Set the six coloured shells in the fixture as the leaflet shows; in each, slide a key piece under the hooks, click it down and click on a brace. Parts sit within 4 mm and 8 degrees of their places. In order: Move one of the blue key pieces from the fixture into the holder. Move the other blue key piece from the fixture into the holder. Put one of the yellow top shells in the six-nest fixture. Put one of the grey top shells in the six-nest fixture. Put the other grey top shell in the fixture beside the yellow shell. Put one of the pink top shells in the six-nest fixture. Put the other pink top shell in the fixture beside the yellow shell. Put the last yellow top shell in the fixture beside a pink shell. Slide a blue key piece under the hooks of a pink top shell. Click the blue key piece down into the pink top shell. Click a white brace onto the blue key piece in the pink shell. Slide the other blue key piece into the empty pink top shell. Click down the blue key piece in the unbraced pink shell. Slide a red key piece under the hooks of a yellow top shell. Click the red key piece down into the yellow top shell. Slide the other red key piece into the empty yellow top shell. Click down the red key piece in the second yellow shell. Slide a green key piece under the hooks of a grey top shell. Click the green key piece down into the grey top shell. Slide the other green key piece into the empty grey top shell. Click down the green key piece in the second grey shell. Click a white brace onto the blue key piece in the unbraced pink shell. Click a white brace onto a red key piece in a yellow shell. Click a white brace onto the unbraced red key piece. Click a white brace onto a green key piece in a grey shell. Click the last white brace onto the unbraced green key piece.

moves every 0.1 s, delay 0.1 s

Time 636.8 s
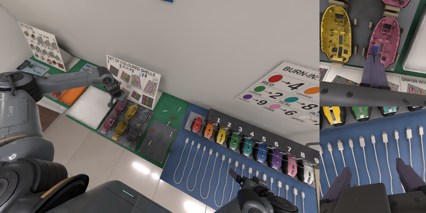C566 R607665224514594531591500458094e529651170 L430685340500600499410501544001e381578301 E525566

L494513503
L499514500
hold
hold
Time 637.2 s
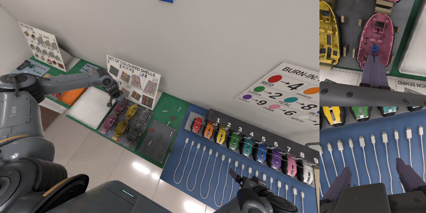C566 R607666224514594531591500458094e529651170 L428690342500600499410500544001e381580301 E525566

hold
L500503499503500499500
L500507499506500498500
L499507497505499498500
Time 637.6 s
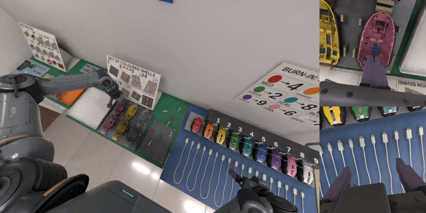C566 R607666224514594531591500458094e529651170 L428691342501600503410500544001e381580301 E525566

L499504498
L498502498501500499500
L498501496
L497501493498500501500
